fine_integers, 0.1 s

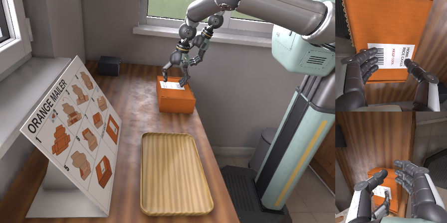R 480 -217 955, 39 -3 -92, -91 -19 -38, 15, tips 0 -17 145, 23 15 146, 0 16 147, -23 16 147. L 547 -37 902, 12 1 -99, 97 20 12, 60, tips 0 40 145, 23 -38 147, 0 -38 146, -23 -38 146. Base. Camera 549 971 1336, 0 -85 -52, -99 -8 12
48045,-21719,95453,-22053,18364,-4809,1498,0,-1688,14482,2303,1486,14649,0,1581,14655,-2303,1574,14670,54668,-3651,90221,19254,23703,1350,6018,0,4000,14475,2303,-3833,14690,0,-3789,14642,-2303,-3794,14634,0,0,0

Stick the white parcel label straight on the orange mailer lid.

48018,-21750,95507,-22040,18360,-4810,1495,0,-1697,14478,2303,1454,14580,0,1626,14664,-2303,1612,14677,54036,-3886,89149,19251,23700,1346,6070,0,4011,14468,2303,-3821,14636,0,-3826,14646,-2303,-3753,14665,-1,-3,-3
